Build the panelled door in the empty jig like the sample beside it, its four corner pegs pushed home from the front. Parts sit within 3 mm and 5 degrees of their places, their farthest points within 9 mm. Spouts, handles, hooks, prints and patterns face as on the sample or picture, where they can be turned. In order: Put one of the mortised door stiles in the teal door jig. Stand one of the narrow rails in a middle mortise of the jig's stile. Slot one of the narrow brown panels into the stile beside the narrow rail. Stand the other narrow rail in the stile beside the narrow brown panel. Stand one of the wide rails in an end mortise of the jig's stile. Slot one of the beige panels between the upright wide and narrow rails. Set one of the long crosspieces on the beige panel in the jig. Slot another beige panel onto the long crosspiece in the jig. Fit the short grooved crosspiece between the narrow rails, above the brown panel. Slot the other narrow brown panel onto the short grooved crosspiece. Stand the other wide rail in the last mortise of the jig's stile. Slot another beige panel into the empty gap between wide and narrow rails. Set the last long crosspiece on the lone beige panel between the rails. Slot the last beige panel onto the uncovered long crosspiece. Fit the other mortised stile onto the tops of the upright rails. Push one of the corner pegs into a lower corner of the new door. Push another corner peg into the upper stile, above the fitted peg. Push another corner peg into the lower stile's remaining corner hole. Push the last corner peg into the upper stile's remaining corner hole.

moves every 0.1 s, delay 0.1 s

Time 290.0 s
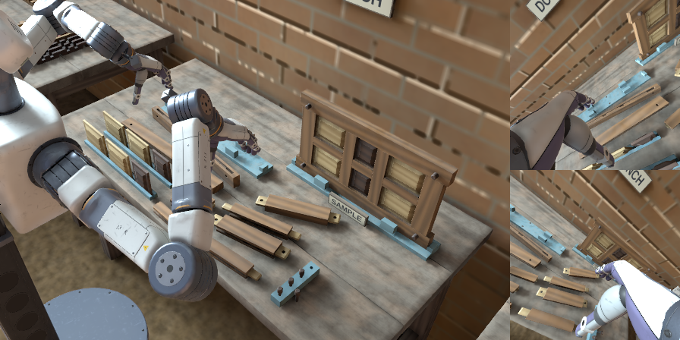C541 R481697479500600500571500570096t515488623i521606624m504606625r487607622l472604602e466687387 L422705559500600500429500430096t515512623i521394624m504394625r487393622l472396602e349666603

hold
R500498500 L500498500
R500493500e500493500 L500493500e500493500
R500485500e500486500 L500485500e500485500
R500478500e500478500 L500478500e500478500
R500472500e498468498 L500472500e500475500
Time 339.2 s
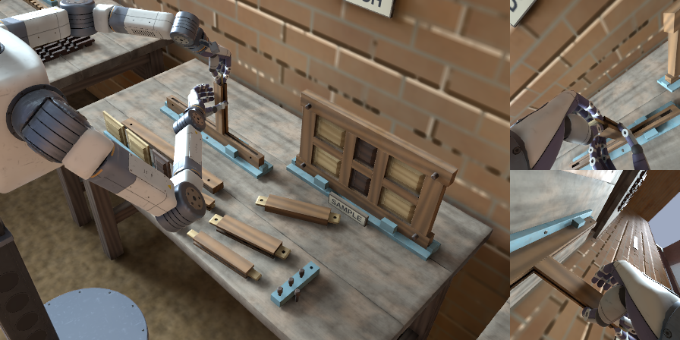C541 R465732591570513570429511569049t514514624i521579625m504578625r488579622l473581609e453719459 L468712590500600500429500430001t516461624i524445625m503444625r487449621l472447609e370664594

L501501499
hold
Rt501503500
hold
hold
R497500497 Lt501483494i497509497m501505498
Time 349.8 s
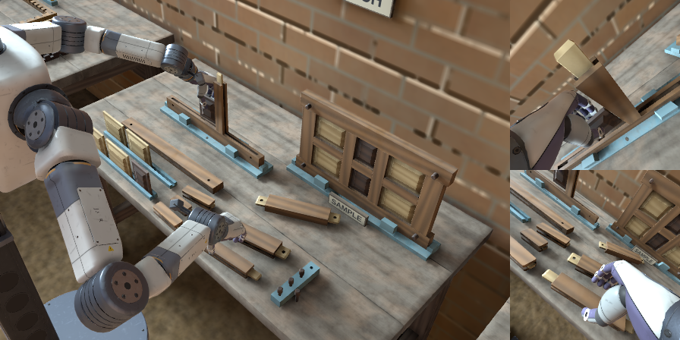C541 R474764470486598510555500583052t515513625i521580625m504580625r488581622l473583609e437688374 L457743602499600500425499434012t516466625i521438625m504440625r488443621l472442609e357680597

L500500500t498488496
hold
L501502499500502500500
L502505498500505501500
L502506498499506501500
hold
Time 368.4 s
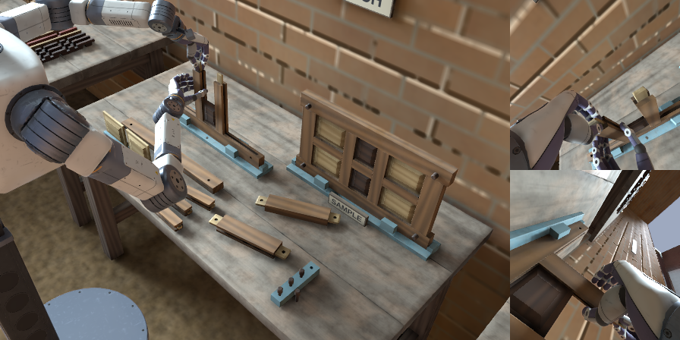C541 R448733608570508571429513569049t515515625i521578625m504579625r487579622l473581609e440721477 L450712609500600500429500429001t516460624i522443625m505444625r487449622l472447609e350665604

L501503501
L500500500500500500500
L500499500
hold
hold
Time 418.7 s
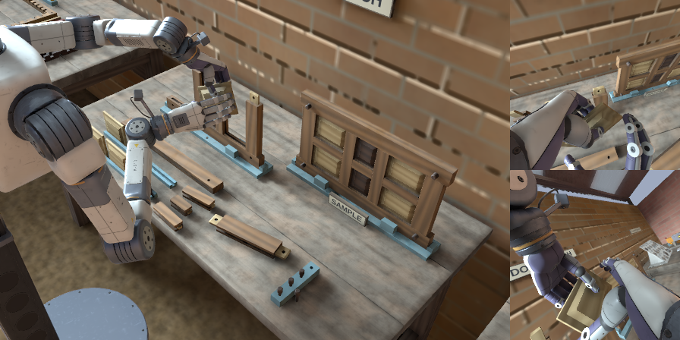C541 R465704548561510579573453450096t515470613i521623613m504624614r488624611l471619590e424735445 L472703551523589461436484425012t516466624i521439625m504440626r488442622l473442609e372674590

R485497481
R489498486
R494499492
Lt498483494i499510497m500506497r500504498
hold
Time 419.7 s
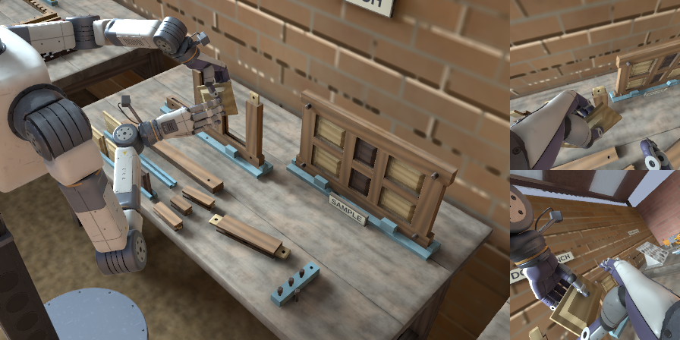C541 R460703541561510579573453450096t515472614i521621615m504622615r488624611l471619590e420736438 L472703551523589461436484425012t516466624i520439625m504440625r487442621l473442609e372674590

Rt501514507i500487507r500486509l500491508
Rt500509503m500490505l500490508
Rt499504502r500493504l500493505
Rm500496502
hold
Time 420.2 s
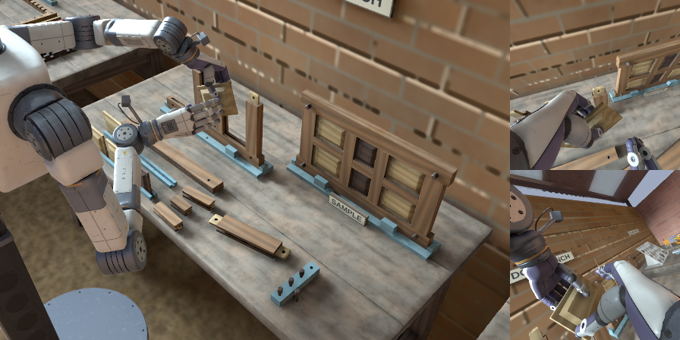C541 R460703541561510579573453450096t515487623i521606624m504607625r488608621l472605602e420736438 L472703551523589461436484425012t516466624i520439625m504440625r487442621l473442609e372674590

R499501500499499500500t500517501i500489501m500487500r500488500l501491505 L500499501
R499503499496498500500i500488501 L502497504502501501500
R498507496492497501500t500514501i500487500m500488500r500489500l501491504 L504492508505503502500
R498512494487495502500t500512500i500489500m500488500r499489500l500491503 L507487513509505504500e508478500
R497515493483493502500t500513500i500488500m500488500r499488500l500492502 L509483518512507505500t497483494i500510497m500505498
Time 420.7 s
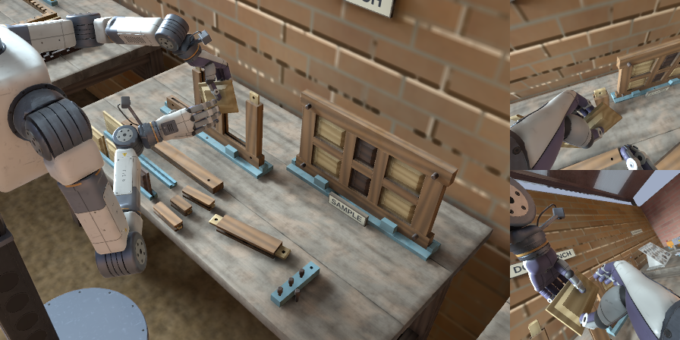C541 R459705540558516580574450456072t515505624i521591625m504592625r488594622l473594607e421735436 L472701553521591464434486426012t516466624i520439625m504440625r487442621l473442609e373673590

R497516492481492502500t500511500i500488500m500488500r500489500l500484501e512494478 L511481521514508506500
R497516492481492503500t500509500i500488500m500488500r500488500l500486501e513493479 L512480521515508507500
R497517493480492503500t500501500i500499500m500499500r500493500l500494500e513492481 L512480522516508507500
R497517494481492503500t501506499i500497500m500499500r500493500l500497500e513492484 L512482522515508506500
R497517493481492502500t500498500i500499500m500499500 L512484523514507506500
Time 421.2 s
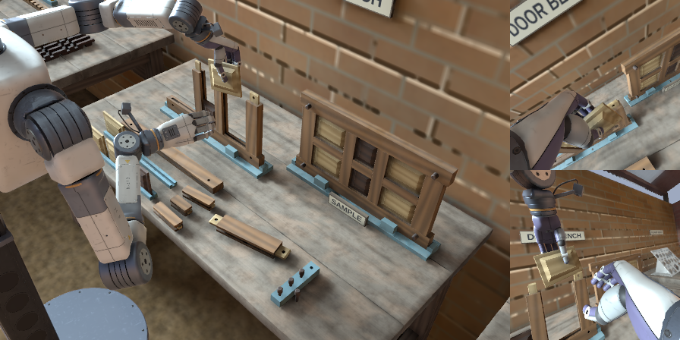C541 R457714537547544577581443483044t515518624i521577626m504578625r487577622l473577609e426732426 L477692565507599485426495433012t515466624i521439625m504440625r487442621l473442609e379660588

R497517494481492503500t500504499i500495499m500496499 L513490521512506505500
R497518494481491503500t500501500i500497500m500496500 L513497519509504503500
R497518494482491503500t500503500i500498500m500499500 L512504514505503501500
R497518494482490502500t500508499i500496500m500499500 L508507510
R497518494482490503500t500501500i500499500 L505505505
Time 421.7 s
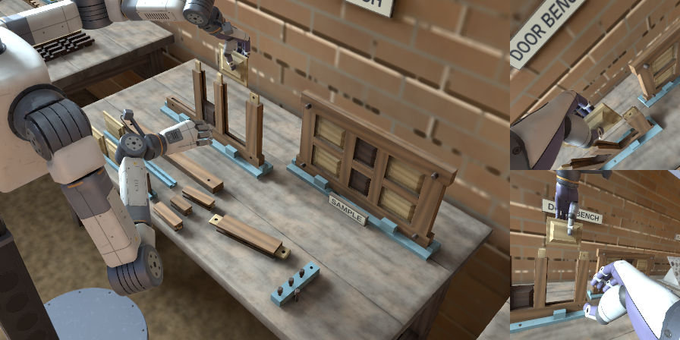C541 R455724533534568565583446513036t515522624i521572625m504574625r487573622l473575609e433728420 L483690574500600500421500439012t515466624i521439625m504440625r487442621l473442609e384654584

R498519494483489503500t500497500i500501500m500498500
R498521494484489504500e524486493
R498521495484488504500 L500500500
R498522496484487504500
R498522496485487504500
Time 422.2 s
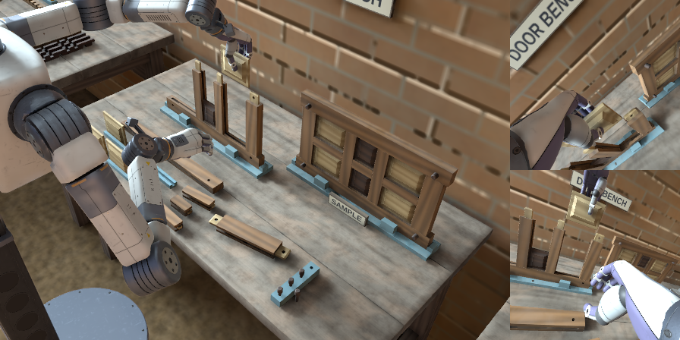C541 R454735530519585548580458543036t515521624i521572625m504573625r487573622l473575609e443722416 L484691575500600500421500439012t515466624i521439625m504440625r487442621l473442609e384654583

R498524495485486505500
R499524495486486505500
R499524495486485505500
R499524496487485506500
R498525496487485506500
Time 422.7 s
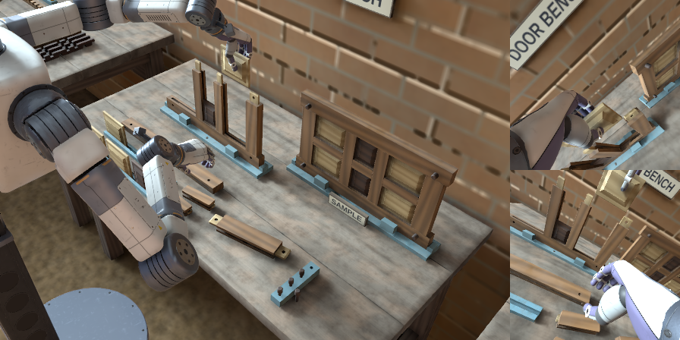C541 R452747527503596528569478569037t515521624i521572625m504572625r487573622l473575609e453715415 L484691575500600500421500439012t515466624i521439625m504440625r487442621l473442609e384654583

R498526496487485506500
R498526497488487505500e516488507
R499526497490489504500
R499523498493492503500
R499518499
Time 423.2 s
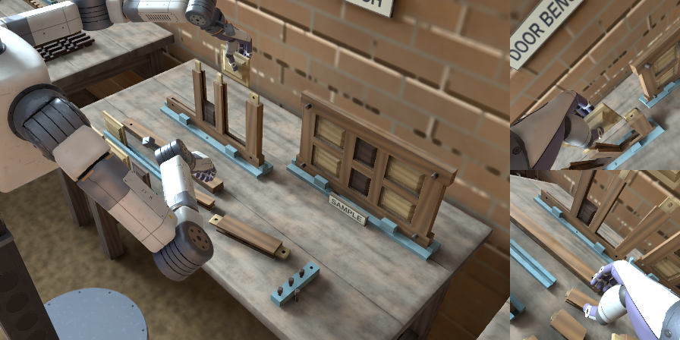C541 R451760525491599508553498585037t515521624i521572625m504572625r487573622l473575609e461709418 L484691575500600500421500439012t515466624i521439625m504440625r487442621l473442609e384654583

R499511500
hold
hold
hold
L500502500500498501500
L501505499500496501500
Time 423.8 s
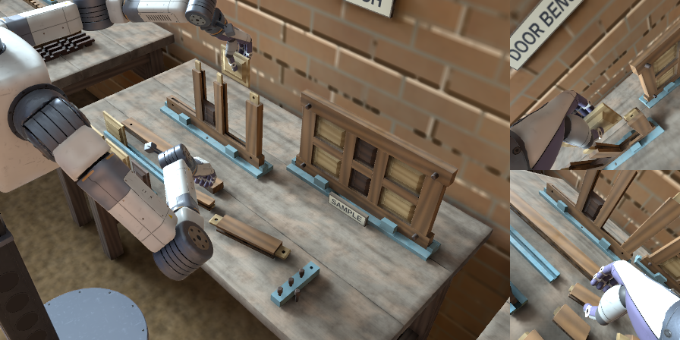C541 R451764524490599506551500586037t515521624i521572625m504572625r487573622l473575609e460710418 L484691575500600500421500439012t515466624i521439625m504440625r487442621l473442609e384654583

L501511499
L500515499
L500517500
L500516500
L500513500
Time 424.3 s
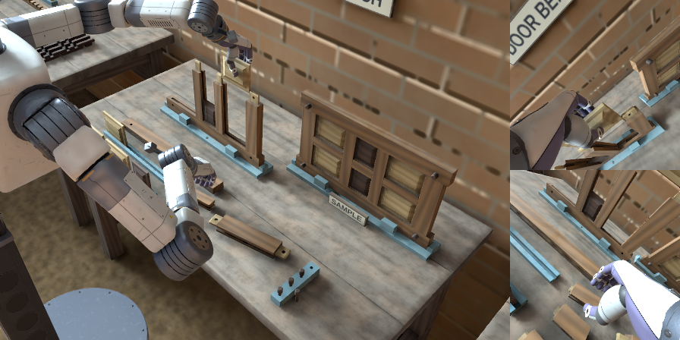C541 R451764524490599506551500586037t515521624i521572625m504572625r487573622l473575609e460710418 L484697575499600500423500436012t515466624i521439625m504440625r487442621l473442609e385657583

L500508499
L500504500
hold
hold
L499499500
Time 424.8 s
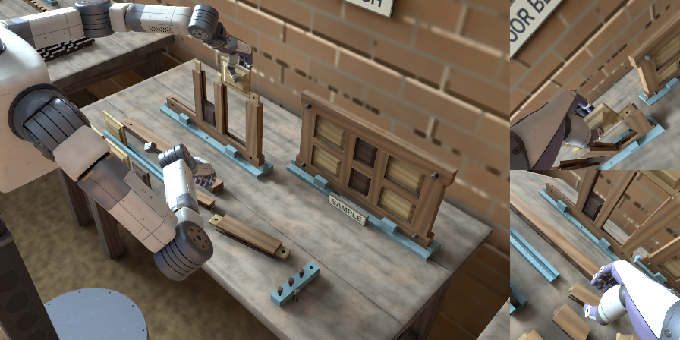C541 R451764524490599506551500586037t515521624i521572625m504572625r487573622l473575609e460710418 L484701575500600500423500436012t515466624i521439625m504440625r487442621l473442609e385659582

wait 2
L500500499
L500502499
L500504499
L500506500
L500505500
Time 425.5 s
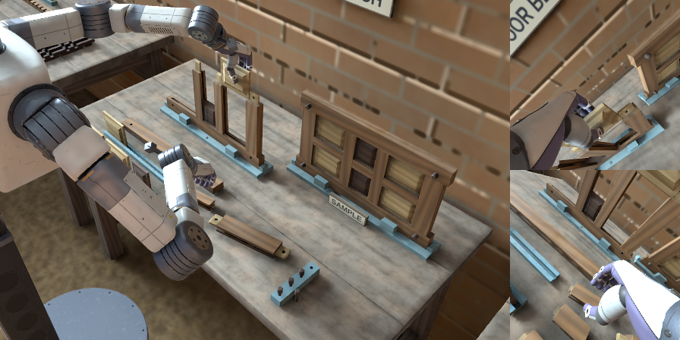C541 R451764524490599506551500586037t515521624i521572625m504572625r487573622l473575609e460710418 L484702575500600500423500436012t515466624i521439625m504440625r487442621l473442609e385660583

L500504500
L500502500
hold
hold
hold
L500504500
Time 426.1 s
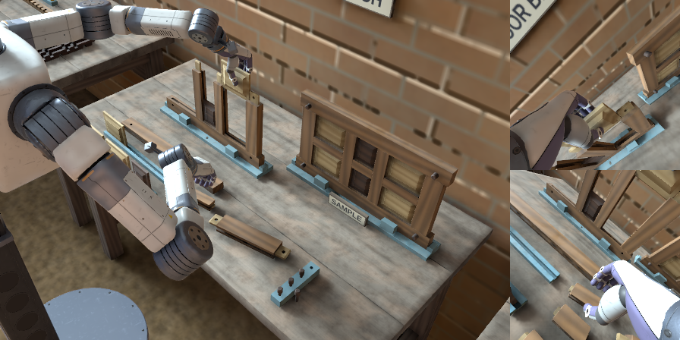C541 R451764524490599506551500586037t515521624i521572625m504572625r487573622l473575609e460710418 L484703575500600500423500436012t515466624i521439625m504440625r487442621l473442609e385661582

L500510500
L500520500e498508500
L500529499e499511499
L499535500
L499537500
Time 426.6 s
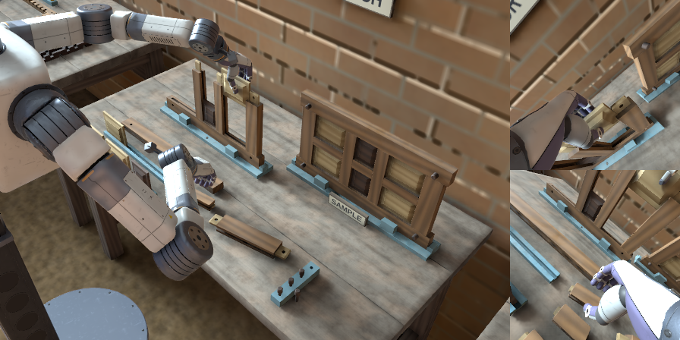C541 R451764524490599506551500586037t515521624i521572625m504572625r487573622l473575609e460710418 L484712575499600500423500436012t515466624i521439625m504440625r487442621l473442609e384664582

L499538500
L500538499500501500500
L500538499
L500539500e500517493
L500539500e501516492
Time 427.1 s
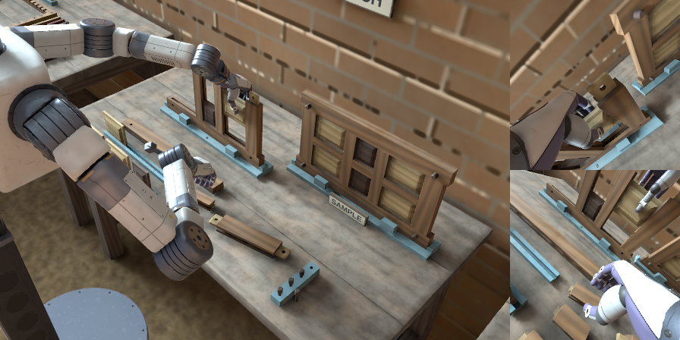C541 R451764524490599506551500586037t515521624i521572625m504572625r487573622l473575609e460710418 L484731575499600500422499437012t515466624i521439625m504440625r487442621l473442609e384673580

L500537500e500516492
L499533499e501515492
L500526499
L500518500
L500513500
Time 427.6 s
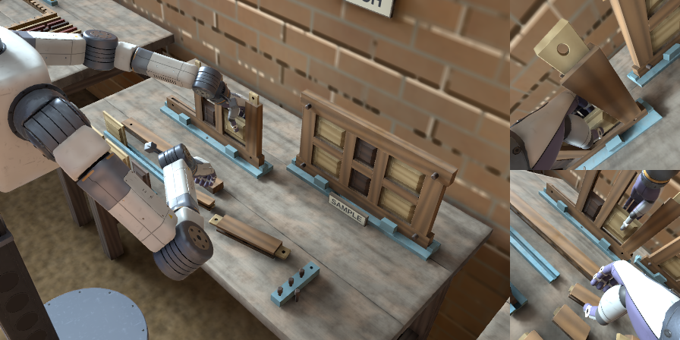C541 R451764524490599506551500586037t515521624i521572625m504572625r487573622l473575609e460710418 L484747574499600500422499437012t515466624i521439625m504440625r487442621l473442609e384681576

L500509500
L500506500
L499504500
hold
L500500500500501500500
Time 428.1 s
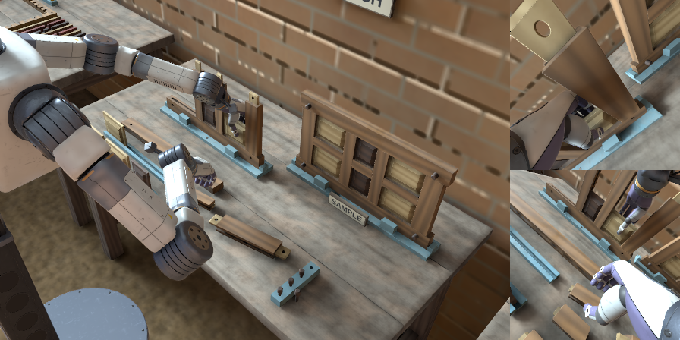C541 R451764524490599506551500586037t515521624i521572625m504572625r487573622l473575609e460710418 L484751575500600500422500437012t515466624i521439625m504440625r487442621l473442609e385683575

hold
hold
hold
R501502500 Lt498491497i500505498m500502499r501502499
R501505500 Lt500499500i500501500m500501500r500501500
R500511500 Lt500502500i500498500m500498500r500498500l500498500
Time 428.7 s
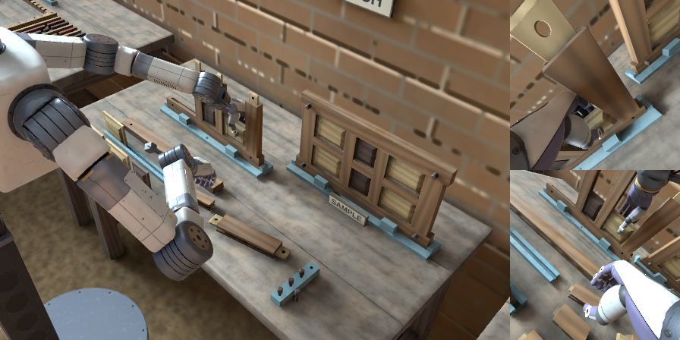C541 R451764524490599506551500586037t515521624i521572625m504572625r487573622l473575609e460710418 L484751575500600500422500438013t515467624i521439625m504440625r488442621l473442609e384683575

R500515500 Lt500504500i500496500m500496500r500496500l500495500
R500517500 L500501500t500508500i500491500m500491500r500493500l501491500
R500516500 Lr500490500l500491500
R500513499 Lt500504500i500497500l500492500
R500509500 Ll499495500
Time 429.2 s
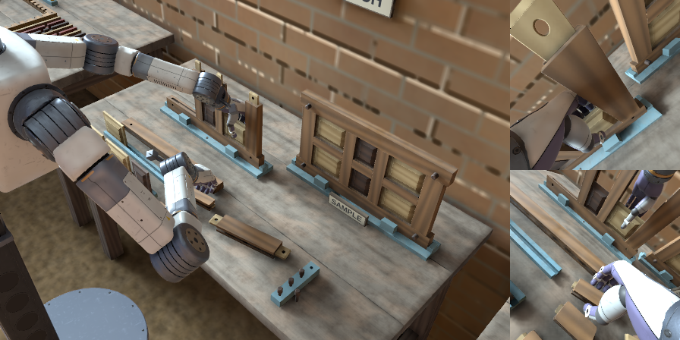C541 R451771524490599506551500586037t515521624i521572625m504572625r487573622l473575609e458712419 L484751575499600500422500438030t515475624i521430625m504431625r487433621l473432609e384683575

R500504500
hold
hold
Rt500504500i500495500m500496500r500495500l500495500
hold
Ri500495500m500496500r500494500l500495500
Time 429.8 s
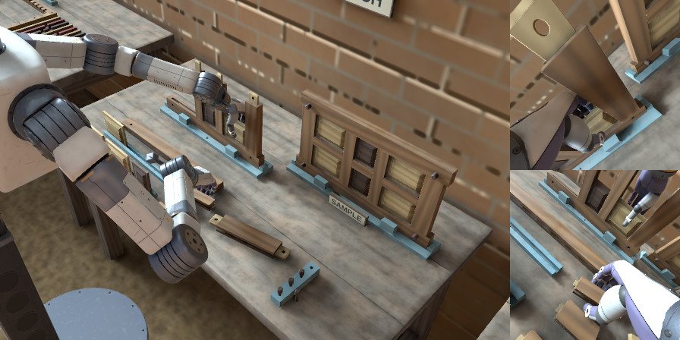C541 R451773524490599506551500586035t515521624i521571625m504572625r487572622l473574609e458712418 L484751575499600500422500438030t515476624i521431625m504430625r487430621l472429609e384683575

Rt500503500i500495500m500496500r500494500l500495500
Ri500495500m500496500r500494500l500495500
Rt500500501i500499500m500496500r500494500l500495500
Rt500498500m500495500r500494500l500495500
Ri500501500m500495500r500500499l500495500
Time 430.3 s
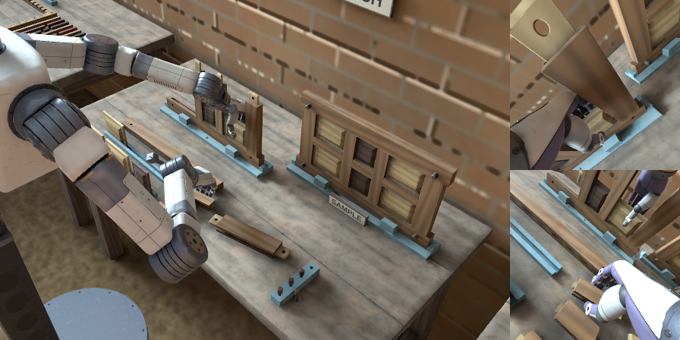C541 R451773524490599506551500586026t515524624i521565626m504565625r487563622l473566609e458712418 L484751575499600500422500438030t515476624i521431625m504430625r487430621l472429609e384683575

Rt500503500i500499500m500501500r500498499l500497500
Rt500515497i500493498m500500499r500498499
Rt501525493i500488496m500497498
Rt502529490i499485495m500492497r501496499
hold
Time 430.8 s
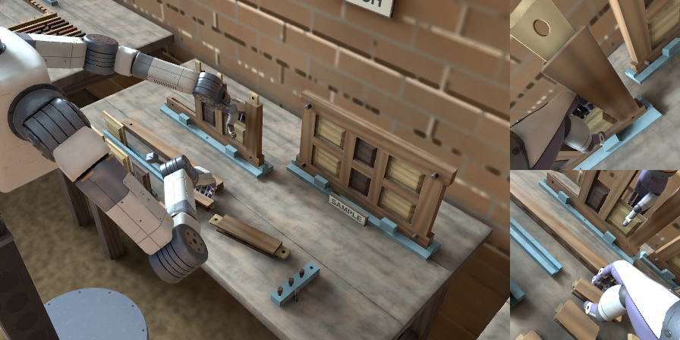C541 R451773524490599506551500586023t516526624i521564625m504564625r487561622l472561609e458712418 L484751575499600500422500438030t515476624i521431625m504430625r487430621l472429609e384683575

Ri499484495r501495498
Rt501526491
hold
Rt500526491
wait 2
R500495500 L500494500
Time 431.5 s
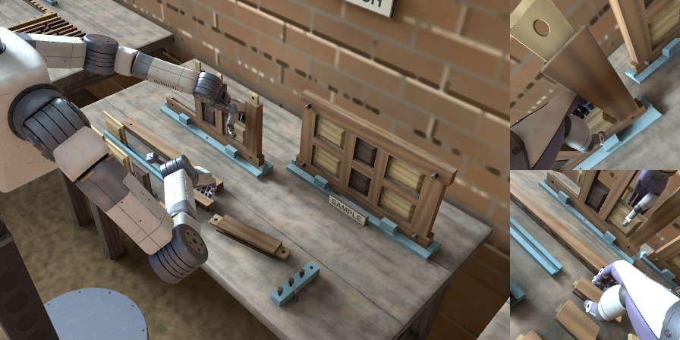C541 R451773524490599506551500586022t517527624i520564625m504563625r488560621l472561609e458712418 L484751575499600500422500438030t515476624i521431625m504430625r487430621l472429609e384683575

R500489500 L500486500
R500479500501500500500 L500473500
R500472501502500499500 L499462500
R502468504503501497500 L500453500e498476513
R504468507506502494500 L500450499e501474511
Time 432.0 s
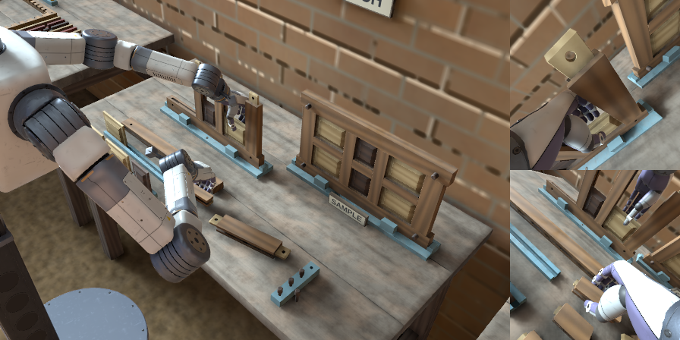C541 R451766524490599508551499586022t517527624i520564625m504563625r488560621l472561609e459710418 L484742575500600500422500438030t515476624i521431625m504430625r487430621l472429609e384679577

R506469510509503490500 L500449500e501472510
R507472512511503487500t499526491 L500449500
R507474514513504486500 L500448500
R508474515514504485500e490509501 L500450500t500503500i500497500m500497500r500497500l500497500
R508475515514504485500 L498452500
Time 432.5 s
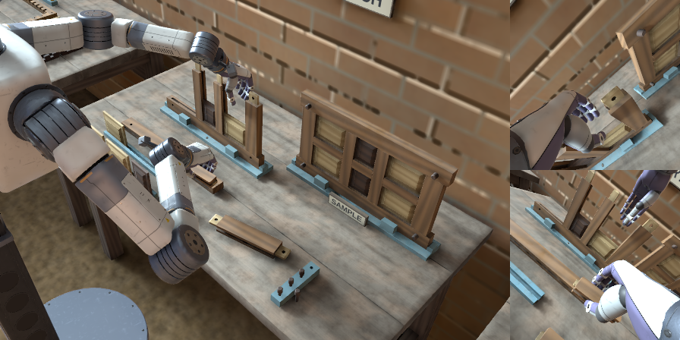C541 R455751530507597523553477582022t516527624i520564625m504563625r488560621l472561609e458712417 L484717574500600500422500438030t515476624i521431625m504430625r487430621l472429609e384667582

R508475516514504485500 L493457500498500500500
R508476516514503485500 L475476500493502498500
R508475517514503485500 L455497501488504496500e454510538
R508475519514503485500 L441511503484504495500e439521543
R507475520514502485500 L438514502483504495500e435524537
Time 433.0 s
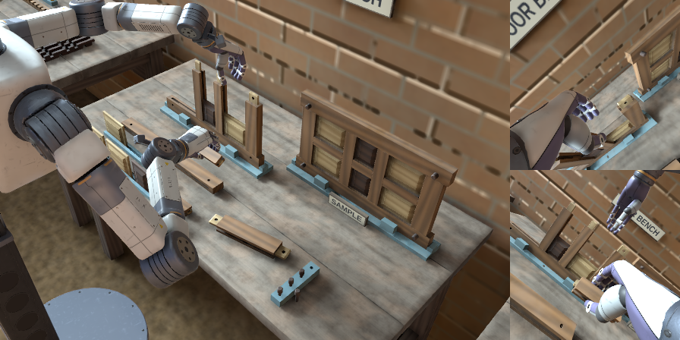C541 R460738538531584544548446569022t516527624i520564625m504563625r488560621l472561609e452718419 L475702574502600493420497440036t515478624i521428625m504428626r487427621l472426609e375662590

R508475520514501485500 L439517501484504495500e432526530
R509475520514501485500 L440518501486504496500e431522524
R508474521515501485500t498526491 L441519503489503497500e432518518
R507474522515500485500 L442520506492502498500e435513512
R507474524514500485500 L443523508
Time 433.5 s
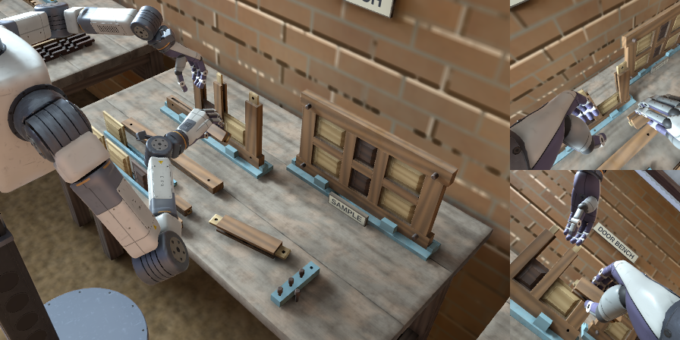C541 R464725549551561560533421552022t516527624i520564625m504563625r488560621l472561609e446724425 L446709574509595469416491446036t515478624i521428625m504428626r487427621l472426609e343672604

R508474524514499485500e498506523 L444524510499500501500
R509474525514499485500e502503525 L446525511502499502500
R509475525514499485500e506500526 L447526513505498503500
R508474526514499485500 L448527513508497503500
R508475526514498485500 L448528515510496504500
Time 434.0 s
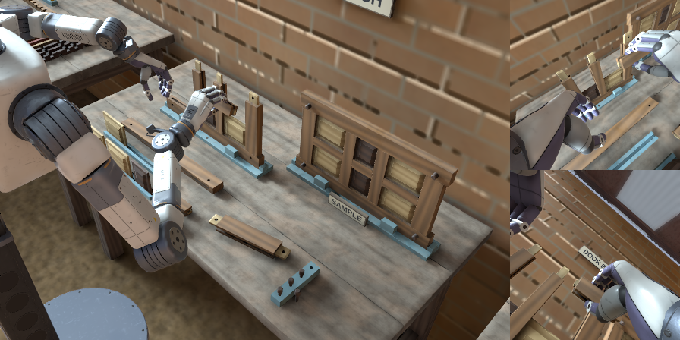C541 R468711562562531572511406531022t515527624i520564625m504563625r488561621l472561609e445726436 L419720578509595469417490446036t515478624i521428625m504428626r487427621l472426609e314675605

R509477526513498485500 L449529516511495504500
R511481525512498487500 L450529517512495504500
R514490524509499490500 L450530516513495505500
R515499522506499494500 L451530516513495505500
R513504516 L457530514511496504500
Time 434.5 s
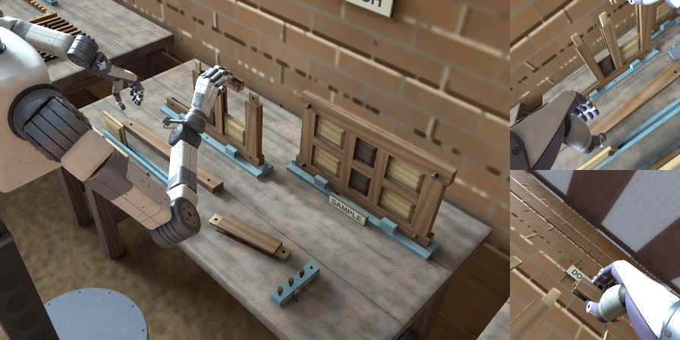C541 R473701574563501578489401511022t515527624i520564625m504563625r488561621l472561609e451722451 L394734586504599488422496438036t515478624i521428625m504428626r487427621l472426609e293674600

R509505510 L467528511508497503500
R506504504 L482523506505498502500
L493517502
L500509500
R500500500
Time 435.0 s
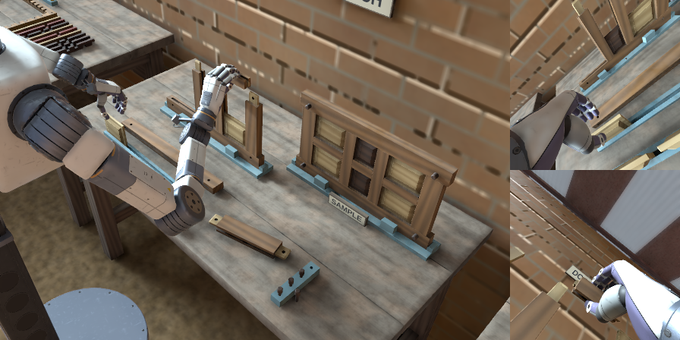C541 R477702579563498578487401509022t515527624i520564625m504563625r488561621l472561609e452720457 L380746591500600500425500434036t515478624i521428625m504428626r487427621l472426609e284674596

hold
hold
R499504500501500501500
R499508500502500501500
R500515500
R500518500
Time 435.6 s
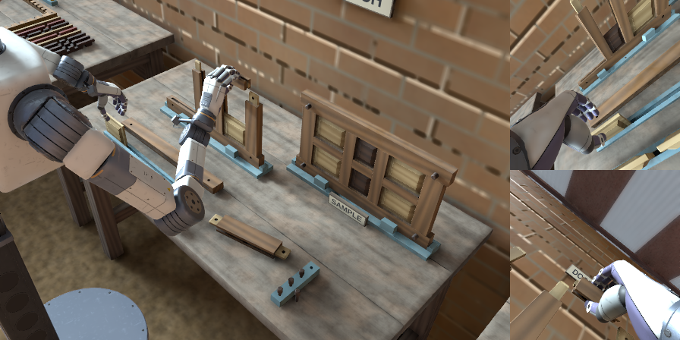C541 R477704579563498578488401507022t515527624i520564625m504563625r488561621l472561609e452721457 L380747591500600500425500434036t515478624i521428625m504428626r487427621l472426609e284674596

R500516500500499501500
R500511501
R500506500
R500502500
hold
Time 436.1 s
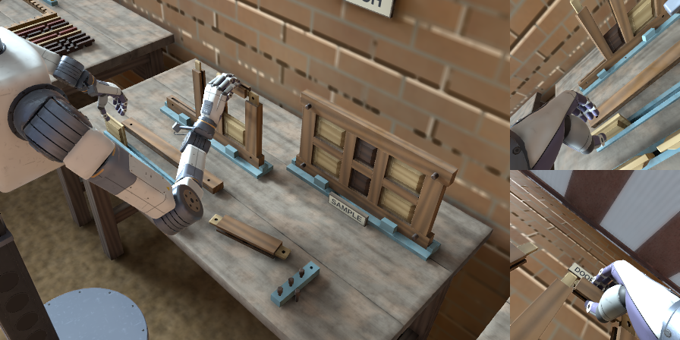C541 R477710579562498578488401507021t515527624i520564625m504563625r488561621l472561609e451721458 L380747591500600500425500434036t515478624i521428625m504428626r487427621l472426609e284674596

hold
R500502500
R500504500499500499500
R500506500
R501507500t499525492r500495498
R500508500
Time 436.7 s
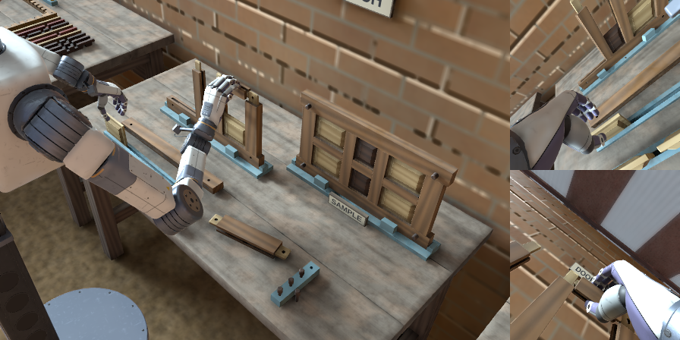C541 R477712579562498578487401508021t515527624i520564625m504563625r488561621l472561609e451721458 L380747591500600500425500434036t515478624i521428625m504428626r487427621l472426609e284674596

R500508500
R500508500
R500508500
R500507500
R500506500
